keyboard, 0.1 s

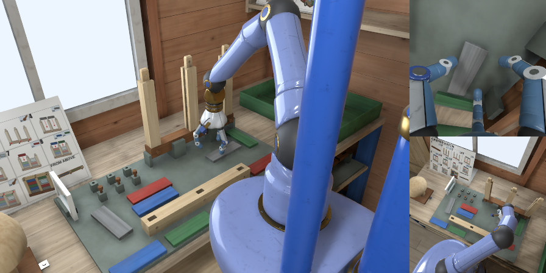R 10 679 1044, -3 100 5, -58 -6 81, 77, tips 0 -47 147, 41 24 147, -41 23 147. Base. Camera 1519, -2 53 85, 100 3 0

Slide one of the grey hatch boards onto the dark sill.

> d8 f1 w5 k1 q1
